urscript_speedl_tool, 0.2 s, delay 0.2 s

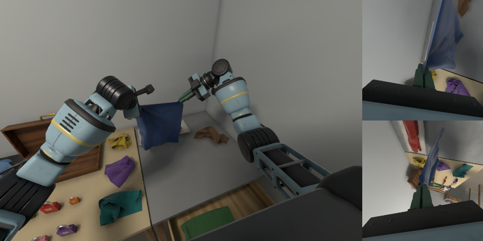R 5 301 557, -77 64 3, 36 47 -80, 3. L -183 307 492, -2 69 73, 23 71 -66, 2. Base. Head -17 37. Camera 1457, 0 60 80, 100 0 0

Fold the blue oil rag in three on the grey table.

speedl(in_tool([0.000, 0.000, 0.000, 0.00, 0.00, 0.00]), a=5) # right
rq_move(248) # right
speedl(in_tool([0.000, 0.000, 0.000, 0.00, 0.00, 0.00]), a=5) # left
rq_move(248) # left
set_base([0.000, 0.000, 0.00])
set_head([0.00, 0.00])
